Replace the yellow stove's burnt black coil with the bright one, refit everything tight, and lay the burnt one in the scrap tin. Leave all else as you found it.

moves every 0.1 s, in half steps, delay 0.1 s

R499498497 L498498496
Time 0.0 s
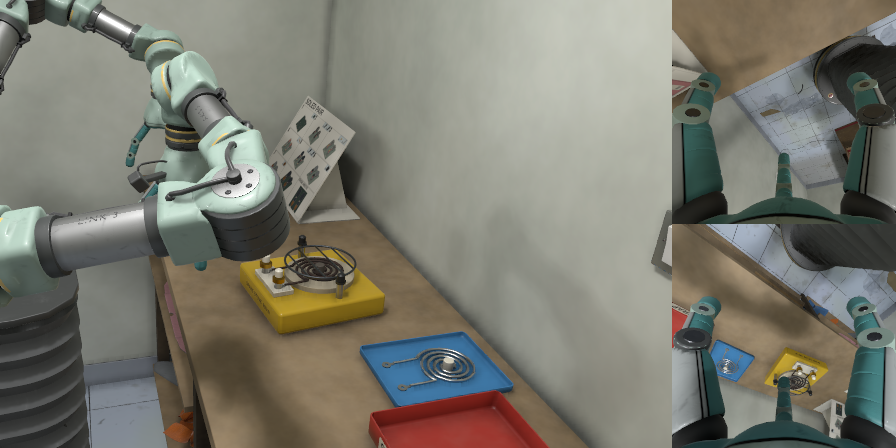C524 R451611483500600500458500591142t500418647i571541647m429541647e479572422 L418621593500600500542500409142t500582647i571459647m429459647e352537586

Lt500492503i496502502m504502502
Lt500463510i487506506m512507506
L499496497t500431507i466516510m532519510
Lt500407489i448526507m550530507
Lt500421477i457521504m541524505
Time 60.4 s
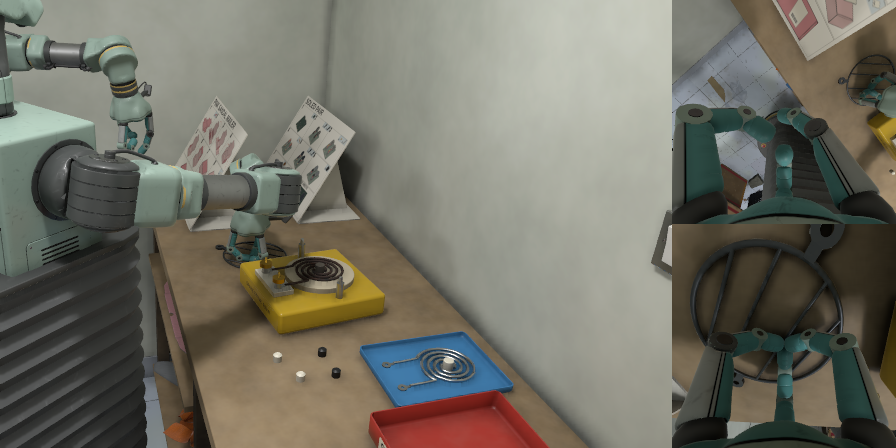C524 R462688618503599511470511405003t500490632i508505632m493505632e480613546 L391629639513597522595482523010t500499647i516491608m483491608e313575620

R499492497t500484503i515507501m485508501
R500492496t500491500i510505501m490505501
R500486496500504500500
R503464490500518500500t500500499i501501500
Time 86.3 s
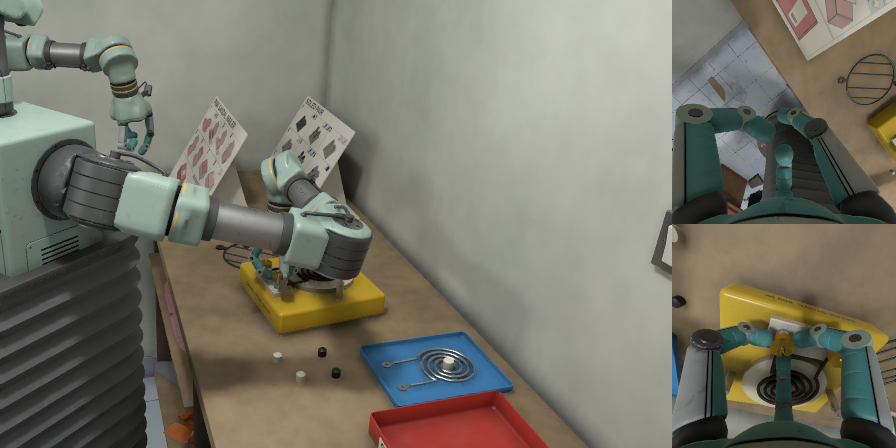C524 R483668558500600500457500590023t500478633i516510633m484508633e510612493 L391629639513597522595482523010t500499647i516491608m483491608e313575620

R499496497500364500500t500509495i491493493m510495493
R499496497500364500500
R499496497500364500500t500507496m509496494
R498496499500364500500
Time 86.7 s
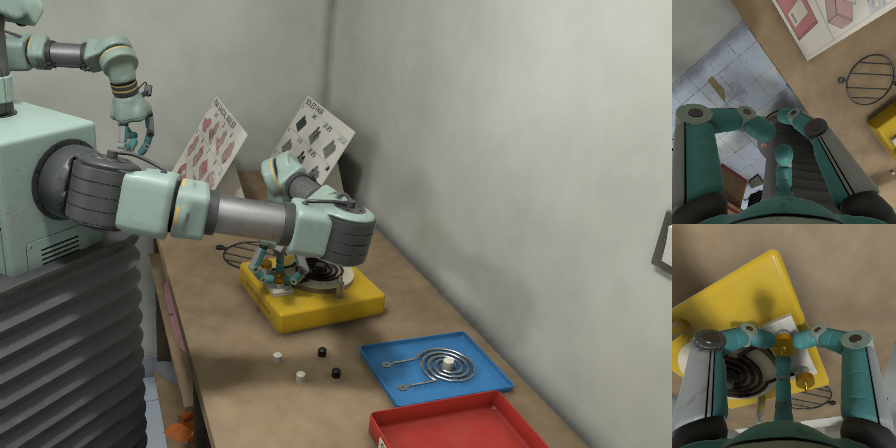C524 R483668558500600500403500526020t500481632i516510632m485508632e511607493 L391629639513597522595482523010t500499647i516491608m483491608e313575620

R498496499500364500500i491492493
R500494500500364500500
R501494498500364500500
R500496500500364500500
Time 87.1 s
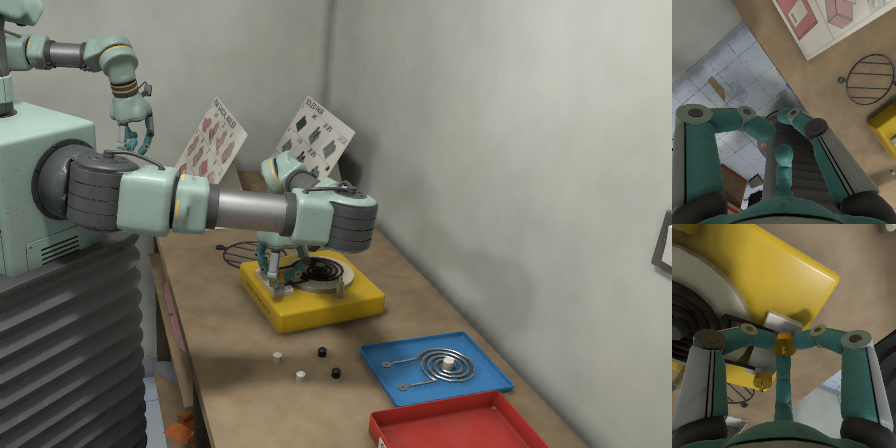C524 R483668557500600499417500444020t500481632i515510632m485508632e512601494 L391628639513597522595482523010t500499647i516491608m483491608e313575620

R500496500502364501500e501470505
R500496500502364501500
R500494500502364501500
R500494500501364498500t500506497i492491493
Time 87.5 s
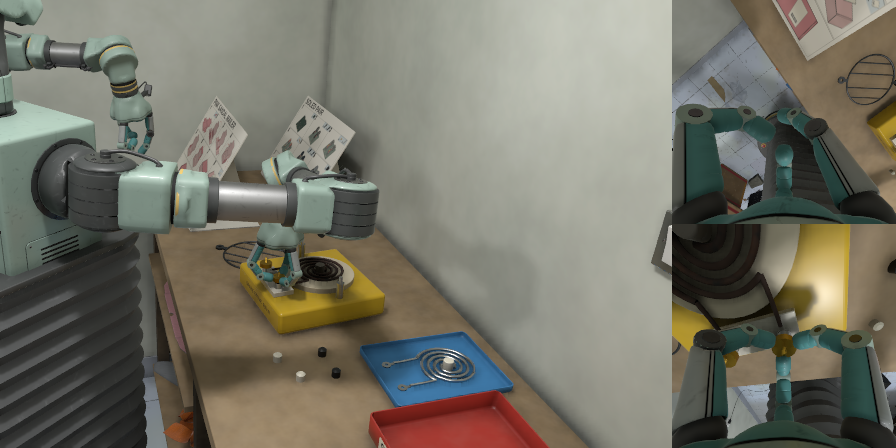C524 R483668557500600500489500401020t500481631i515510632m485508632e512596494 L391628639513597522595482523010t500499647i516491608m483491608e313574620

R500494500501364498500
R499496502500364500500
R499496502500364500500
R499494502500364500500
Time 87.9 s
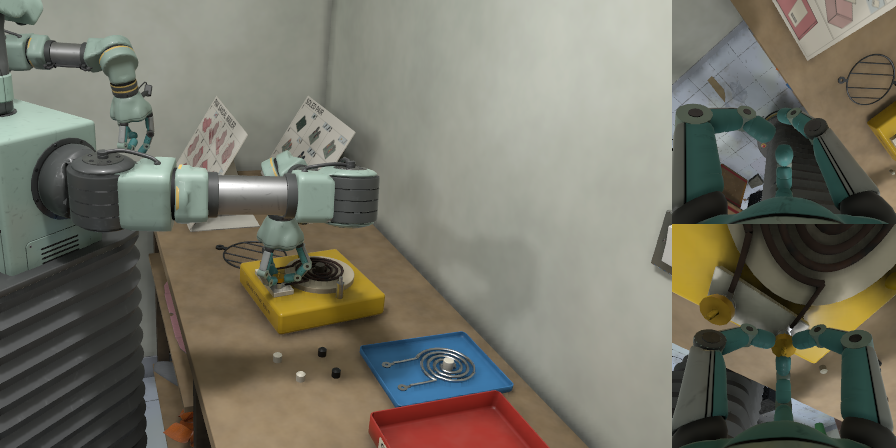C524 R483668557500600500568500427020t500481632i516510632m485508632e512592495 L391628639513597522595482523010t500499647i516491608m483491608e313574620

R499494502502364501500
R499496502500364500500
R499496502500364500500t500506496i493491494m510497494
R497496501501364498500
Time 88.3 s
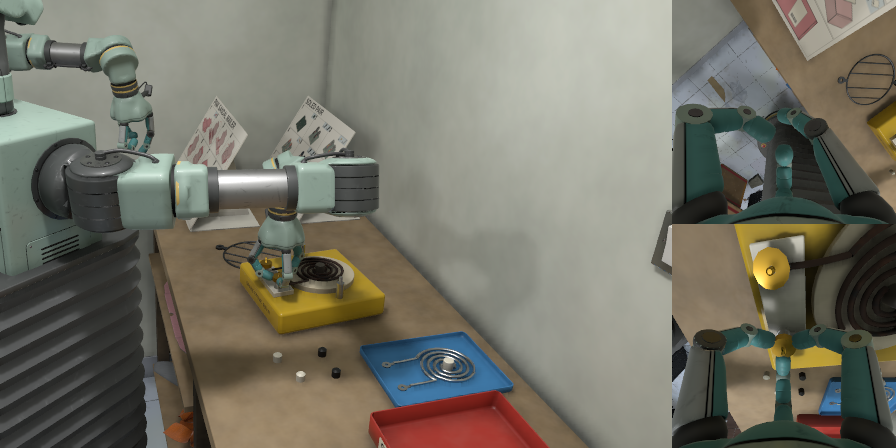C524 R483668557500600500600500504020t500481632i515509632m485508632e512588496 L391628639513597522595482523010t500499647i516491608m483491608e313574620

R497494501500364500500e494470513
R497494501500364500500
R497496501500364500500
R496494500500372500500
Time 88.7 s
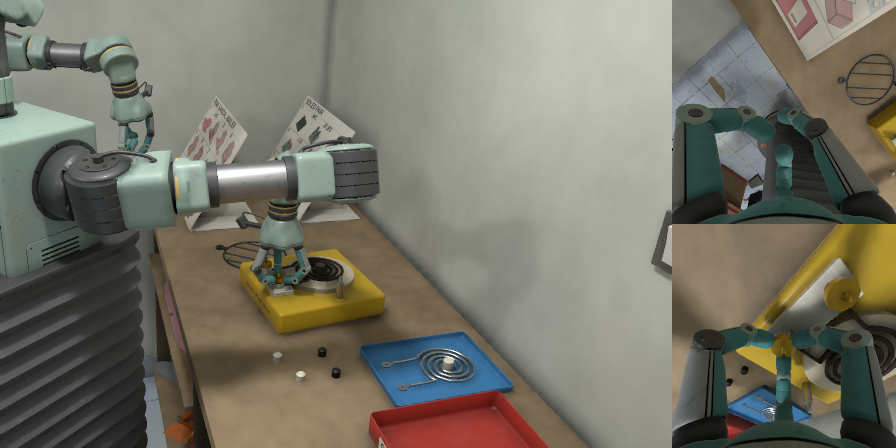C524 R484668557500600500570500572020t500480632i516508632m485508632e511584497 L391629639513597522595482523010t500499647i516491608m483491608e313575620

R496496500500412500500
R496496500500458500500
hold
hold
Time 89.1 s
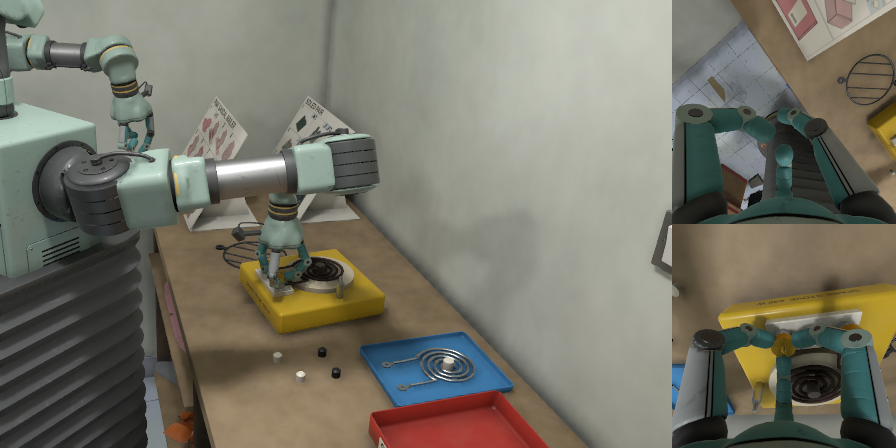C524 R483668558500600500516500599021t500480632i516508632m485508631e510581498 L391628639513597522595482523010t500499647i516491608m483491608e313575620

hold
R497496498500504500500t500504498i496496497m504498498
R497496498500516500500t500501500i499500500m501500500
R496496500500556500500t500498500i501501500m499501500
R496496500500600500500t500497500i502501500m498501500
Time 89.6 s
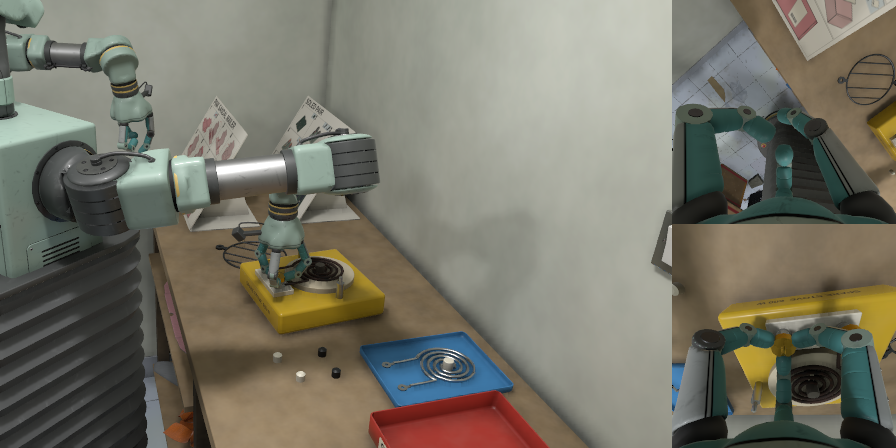C524 R483668558499600500522500598022t500479632i517509632m485509632e511582498 L391628639513597522595482523010t500499647i516491608m483491608e313575620

R497496498500630500500t500497499i503501499m497501499
R499498497498638499500
R499498497498638499500i502501500
R499498497500638500500
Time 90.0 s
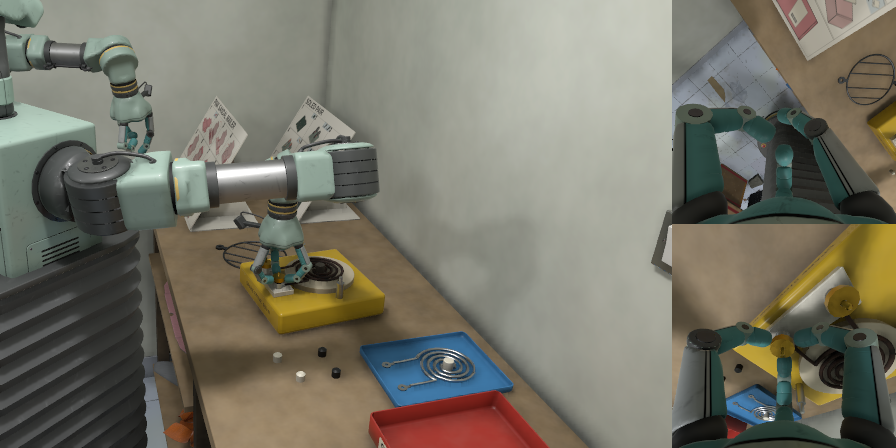C524 R483668558500600500585500553029t500476632i520510632m482511632e511586497 L391629639513597522595482523010t500499647i516491608m483491608e313575620

R498498499501640498500
R498498496500640500500
R497498498500638500500
R498498499500638500500
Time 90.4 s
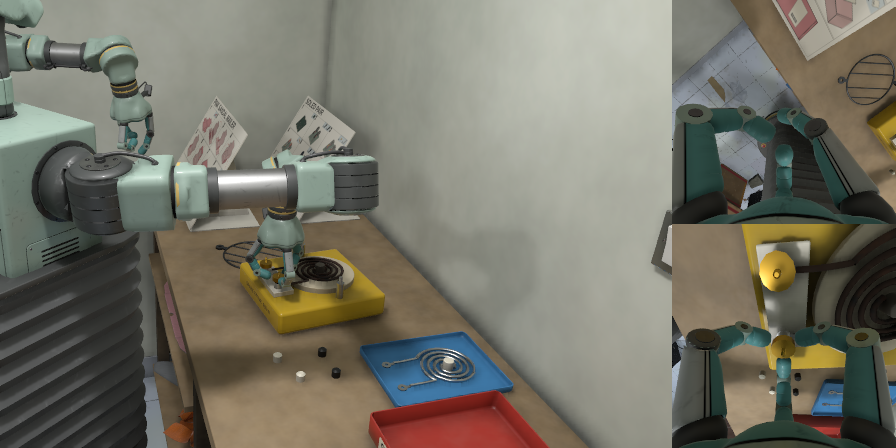C524 R483668558500600500595500468029t500476631i520510632m481510632e512591496 L391628639513597522595482523010t500499647i516491608m483491608e313575620

R498498499501638498500t500500501m499501501e502518501
R498498499501640498500i501501501
R498496499500640500500i501501500
R499498497500640500500m499501500
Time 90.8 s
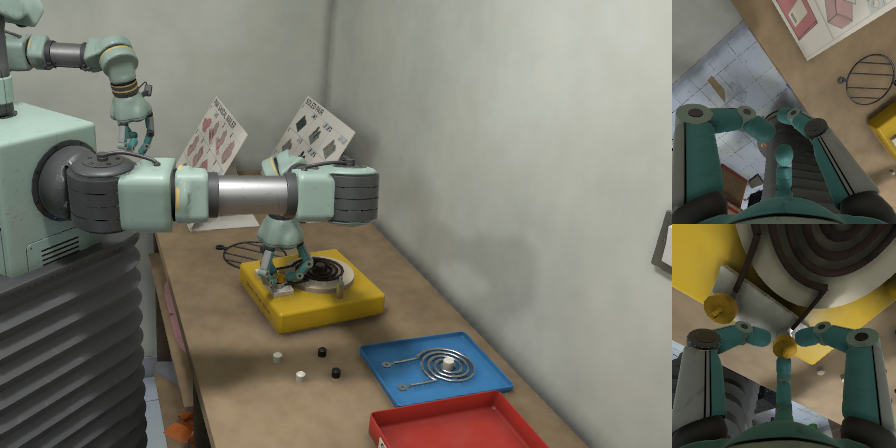C524 R483668558500600500535500406030t500476632i520511632m481511632e512594495 L391628639513597522595482523010t500499647i516491608m483491608e313575620

R499498497500638500500i500501500
R498498499500638500500
R498498499500638500500
R498496499500638500500
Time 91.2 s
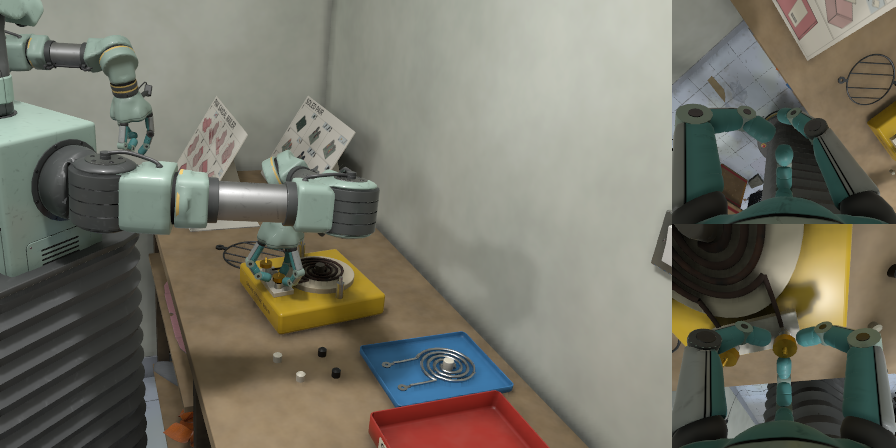C524 R483668558500600500460500408031t500476632i521512632m480512632e512598494 L391629639513597522595482523010t500499647i516491608m483491608e313575620

R498498499500638500500
R498498499500640500500
R498498499500640500500
R498496499500638500500
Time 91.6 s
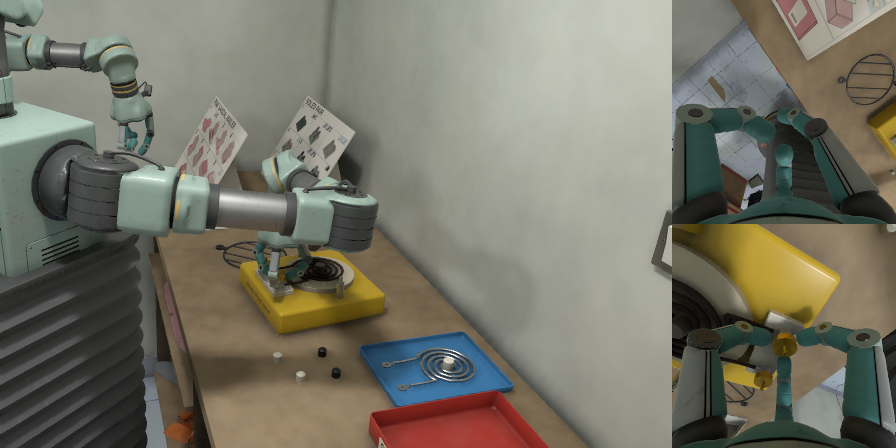C524 R483668558500600500401500484031t500476632i521512632m480512632e512605493 L391628639513597522595482523010t500499647i516491608m483491608e313575620

R498498499500638500500
R498498499500638500500
R498498499500638500500e494524506
R498496499500638500500
